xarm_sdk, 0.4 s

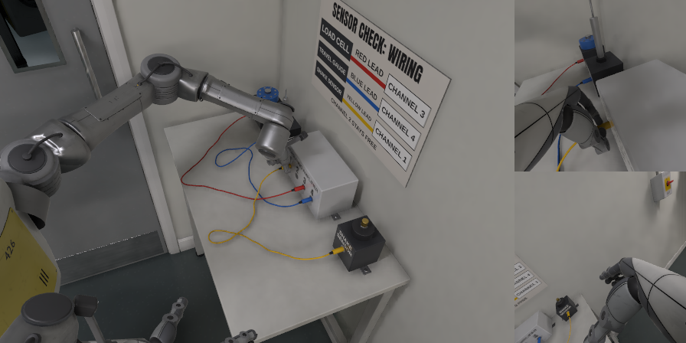R 470 -79 328, 45 74 -50, 84 -55 -5, 104, tips 9 -10 133, 25 112 135, 7 113 135, -11 113 131. L 658 525 47, 36 -3 -93, 31 -94 15, 0, tips 18 -40 122, 19 -61 122, 7 -49 67, -11 -47 60. Camera 524 -321 894, 4 70 -71, 100 -5 0
right.set_servo_cartesian([470.1, -79.3, 328.3, -174.5, -60.1, 52.1])
right.set_gripper_position(850)
right.move_thumb(8.8, -9.9, 133.1)
right.move_index(24.9, 112.2, 134.9)
right.move_middle(6.5, 112.7, 135.4)
right.move_ring(-11.4, 113.1, 131.4)
left.set_servo_cartesian([658.2, 524.9, 47.4, 170.7, -19.3, 21.7])
left.set_gripper_position(0)
left.move_thumb(18.0, -40.0, 121.8)
left.move_index(19.1, -61.0, 122.4)
left.move_middle(7.2, -48.6, 67.5)
left.move_ring(-10.8, -46.5, 60.0)

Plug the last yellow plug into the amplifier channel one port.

right.set_servo_cartesian([469.8, -79.3, 328.3, -174.5, -60.2, 52.1])
left.set_servo_cartesian([657.6, 524.9, 47.7, 170.7, -19.3, 21.6])
left.set_gripper_position(26)
left.move_thumb(17.1, -35.7, 122.1)
left.move_index(18.4, -65.0, 122.8)
left.move_middle(7.2, -48.7, 68.1)
left.move_ring(-10.8, -46.6, 60.8)
